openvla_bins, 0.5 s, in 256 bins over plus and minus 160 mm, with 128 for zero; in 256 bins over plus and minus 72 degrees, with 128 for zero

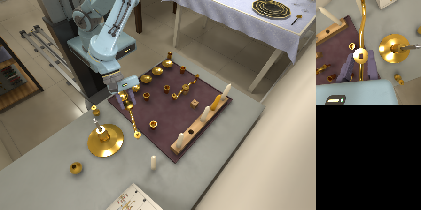R -122 1 610, 29 90 31, -88 38 -29, 32. Camera 684, 2 -58 -82

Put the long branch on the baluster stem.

71 137 97 128 112 106 0
